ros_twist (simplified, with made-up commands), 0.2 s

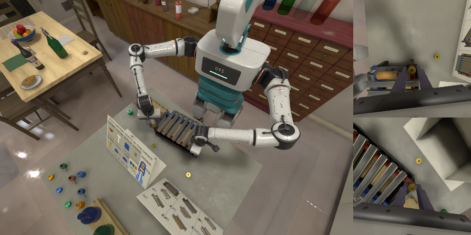R 479 -230 129, 0 0 -100, 60 -80 0, 32. L 463 95 129, 0 -1 -100, 99 13 0, 32. Base. Camera 731 186 986, -39 -33 -86, -59 81 -5

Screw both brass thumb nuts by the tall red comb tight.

right_twist: {linear: {x: 0.000, y: 0.000, z: 0.000}, angular: {x: 0.00, y: 0.00, z: -0.08}}
right_gripper: {position: 0.032}
left_twist: {linear: {x: 0.000, y: 0.000, z: 0.000}, angular: {x: 0.01, y: 0.00, z: -0.08}}
left_gripper: {position: 0.032}
cmd_vel: {linear: {x: 0.000, y: 0.000}, angular: {z: 0.00}}
